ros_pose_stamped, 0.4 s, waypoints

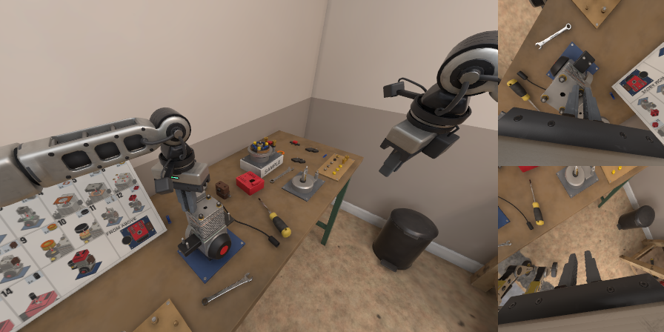R 409 -362 317, 28 -11 -95, 32 -93 20, 15. L 484 81 197, -1 0 -100, 37 93 0, 10. Base. Camera 128 -14 542, 82 -13 -55, -16 -99 0
right_pose: {position: {x: 0.4094, y: -0.3616, z: 0.3173}, orientation: {x: 0.973, y: 0.174, z: 0.130, w: 0.079}}
right_gripper: {position: 0.0152}
left_pose: {position: {x: 0.4840, y: 0.0810, z: 0.1974}, orientation: {x: -0.186, y: -0.982, z: 0.000, w: 0.003}}
left_gripper: {position: 0.0098}
base: {forward: 0.0000, left: 0.0000, turn_left: 0.000}

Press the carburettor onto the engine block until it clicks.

right_pose: {position: {x: 0.4097, y: -0.3619, z: 0.3169}, orientation: {x: 0.973, y: 0.174, z: 0.130, w: 0.079}}
left_pose: {position: {x: 0.4838, y: 0.0799, z: 0.1974}, orientation: {x: -0.190, y: -0.982, z: 0.000, w: 0.004}}
left_gripper: {position: 0.0248}
base: {forward: -0.0001, left: 0.0001, turn_left: 0.000}
